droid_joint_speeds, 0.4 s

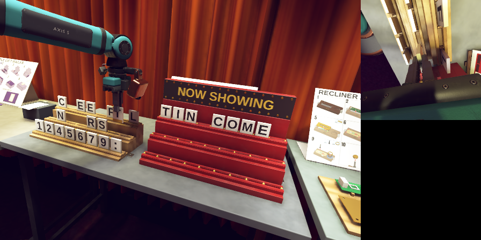R joints 33 -11 110 0 81 69, 463 -256 169, 0 0 -100, 98 -21 0, 7. Camera -261 -570 400, 94 9 -32, 12 -99 9

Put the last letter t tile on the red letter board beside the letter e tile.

[0.39, 0.18, -0.32, 0.03, 0.07, -0.39, 1.00]
